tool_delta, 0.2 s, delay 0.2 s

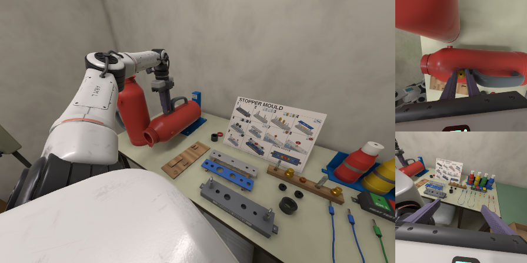R 271 89 -301, 31 53 79, 92 4 -38, 128. L -170 323 670, 0 100 -1, 38 1 92, 25. Base. Head 54 35. Camera 547, 0 57 82, 100 0 0

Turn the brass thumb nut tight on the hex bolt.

R500500500 L501502500499500600494 B500500500 E499500
